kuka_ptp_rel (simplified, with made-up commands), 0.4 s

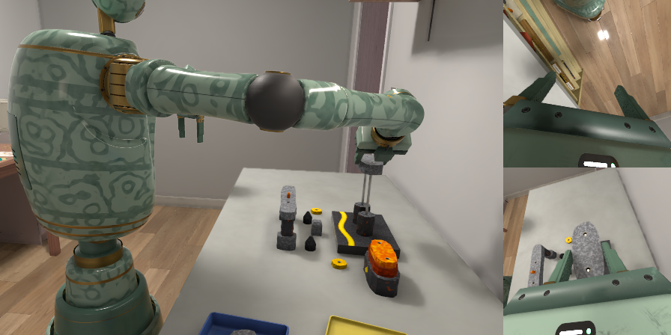R joints 92 72 -90 73 -64 67 -85, 578 -426 216, 47 60 -64, 79 -62 0, 54. L joints 103 56 -96 128 125 -105 114, 382 219 183, 0 0 -100, -15 99 0, 110. Torso joints 329. Base. Camera -146 -972 422, 54 80 -26, 83 -55 2

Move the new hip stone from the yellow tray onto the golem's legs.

R: PTP_REL {A1 -6.73, A2 -2.35, A3 -3.10, A4 -3.16, A5 8.74, A6 -7.13, A7 -7.21}
R: GRIP(48.6)
L: PTP_REL {A1 0.06, A2 0.02, A3 0.03, A4 -0.05, A5 0.10, A6 -0.05, A7 -0.04}
